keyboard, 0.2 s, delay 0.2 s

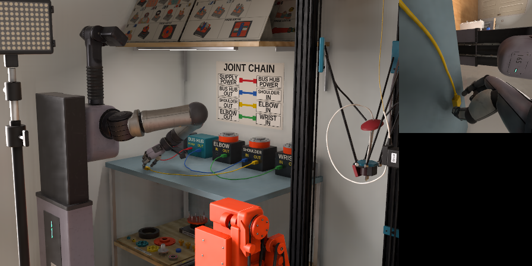R -230 520 2161, -40 78 48, -76 0 -65, 17, tips 12 19 104, 13 60 105, 5 37 62, -8 33 55. Base. Camera 1401, 0 17 99, 100 0 0

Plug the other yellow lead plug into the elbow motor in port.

> f1
